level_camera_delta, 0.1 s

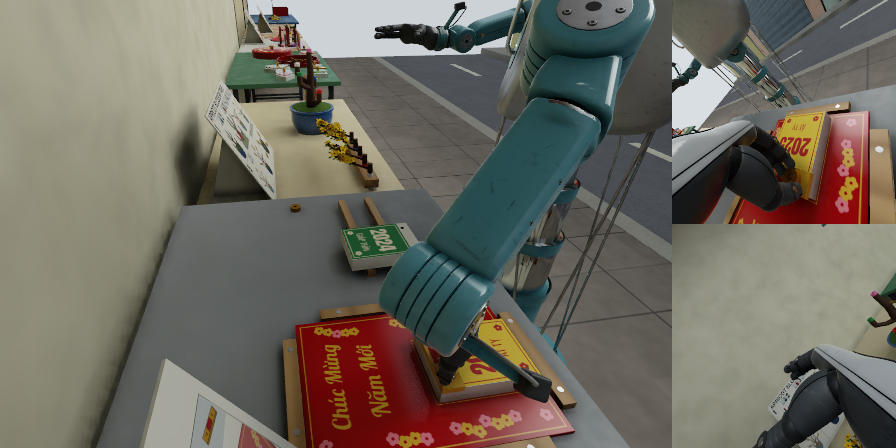R 165 119 1139, -60 -3 -80, -80 -1 60, 96, tips 15 -12 123, 21 106 124, 4 106 125. L 143 402 304, 0 100 0, -49 1 -87, 18, tips 15 -31 124, 23 -63 125, 6 -64 125. Base. Camera 459, 0 54 84, 100 0 0

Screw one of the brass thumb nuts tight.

R500500500 L500499500500492500502t500501500i500498500m500499500 B500500500
